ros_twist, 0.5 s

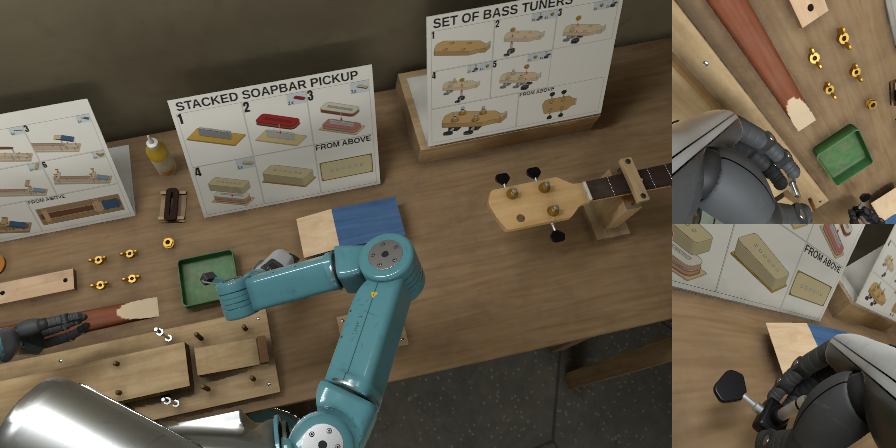R 413 -204 65, 0 0 -100, 67 -74 -1, 24, tips 14 25 124, 24 64 126, 6 65 125. L 365 167 199, 21 -97 -12, 3 -12 99, 24, tips 15 -27 124, 24 -66 125, 6 -66 126. Base. Camera 47 -258 1273, 36 -7 -93, -20 -98 0

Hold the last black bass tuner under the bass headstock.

right_twist: {linear: {x: 0.005, y: 0.171, z: 0.077}, angular: {x: 0.00, y: -0.01, z: 1.29}}
right_gripper: {position: 0.009}
right_thumb: {thumb_x: 0.000, thumb_y: 0.000, thumb_z: 0.000}
right_index: {index_x: 0.000, index_y: 0.000, index_z: 0.000}
right_middle: {middle_x: 0.000, middle_y: 0.000, middle_z: 0.000}
left_twist: {linear: {x: 0.000, y: 0.000, z: 0.000}, angular: {x: 0.00, y: 0.00, z: 0.00}}
left_gripper: {position: 0.024}
left_thumb: {thumb_x: 0.000, thumb_y: 0.000, thumb_z: 0.000}
left_index: {index_x: 0.000, index_y: 0.000, index_z: 0.000}
left_middle: {middle_x: 0.000, middle_y: 0.000, middle_z: 0.000}
cmd_vel: {linear: {x: 0.000, y: 0.000}, angular: {z: 0.000}}
